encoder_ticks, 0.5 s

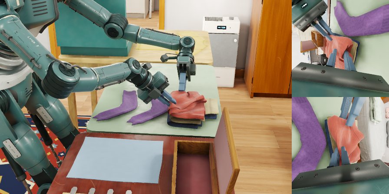R joints 52 20 -83 85 -163 50 -20, 560 10 795, 65 30 -70, 70 10 70, 8. L joints 49 9 -19 34 75 -82 -9, 589 100 805, 1 -81 -59, 5 59 -80, 23. Torso joints 404. Base. Camera 699 -1235 1414, -17 89 -43, 98 18 0
2645,2270,1102,3011,195,2615,1823,8,2609,2156,1831,2434,2901,1110,1948,23,404,0,0,2048

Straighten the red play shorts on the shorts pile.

2645,2270,1102,3010,195,2615,1822,4,2580,2200,1832,2523,2881,1115,1978,24,404,0,0,2048
